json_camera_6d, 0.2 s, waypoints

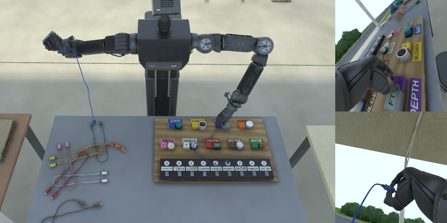R -417 -238 1151, 55 73 -41, -10 -43 -90, 3, tips 15 27 91, 15 48 91, 5 38 53, -9 36 47, -18 35 43. L 301 66 1698, -9 60 80, 73 -50 45, 15, tips 13 -20 104, 13 -59 105, 5 -37 62, -8 -34 55, -17 -33 50. Base. Camera 1436, 3 -61 -79
{"right": {"position": [-0.417, -0.238, 1.151], "rotation": [0.831, -0.530, 0.167, -0.096, -0.432, -0.897], "gripper": 0.003, "thumb": [0.015, 0.027, 0.091], "index": [0.015, 0.048, 0.091], "middle": [0.005, 0.038, 0.053], "ring": [-0.009, 0.036, 0.047], "little": [-0.018, 0.035, 0.043]}, "left": {"position": [0.301, 0.066, 1.698], "rotation": [-0.673, -0.625, 0.395, 0.734, -0.504, 0.455], "gripper": 0.015, "thumb": [0.013, -0.020, 0.104], "index": [0.013, -0.059, 0.105], "middle": [0.005, -0.037, 0.062], "ring": [-0.008, -0.034, 0.055], "little": [-0.017, -0.033, 0.050]}, "base": [0.000, 0.000, 0.000]}

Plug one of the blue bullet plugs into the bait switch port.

{"right": {"position": [-0.411, -0.233, 1.148], "rotation": [0.831, -0.530, 0.167, -0.096, -0.432, -0.897], "gripper": 0.000, "thumb": [0.016, 0.033, 0.088], "index": [0.017, 0.041, 0.088], "middle": [0.005, 0.038, 0.053], "ring": [-0.009, 0.035, 0.048], "little": [-0.018, 0.035, 0.043]}, "left": {"position": [0.301, 0.066, 1.698], "rotation": [-0.673, -0.626, 0.394, 0.734, -0.503, 0.455], "gripper": 0.015, "thumb": [0.013, -0.020, 0.104], "index": [0.012, -0.059, 0.105], "middle": [0.005, -0.037, 0.062], "ring": [-0.008, -0.034, 0.054], "little": [-0.017, -0.032, 0.049]}, "base": [0.000, 0.000, 0.000]}
